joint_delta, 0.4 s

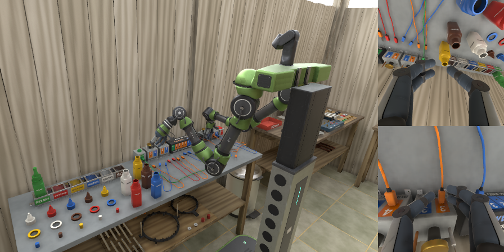R joints -5 37 57 -32 -90 -92, 698 -201 59, 3 15 -99, -13 98 14, 22, tips 0 -20 146, 12 19 147, -12 19 147. L joints 24 11 132 -36 -104 -115, 482 460 271, 43 12 -90, -20 98 3, 22, tips 0 20 145, 12 -19 147, -12 -19 147. Torso joints 698. Base. Camera -559 1152 902, 69 -62 -38, -65 -76 5

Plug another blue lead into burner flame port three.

R561440642492465410501t500500500i500500501m500500500 L500500500500500500501t500500500i500500500m500500500 B500500500
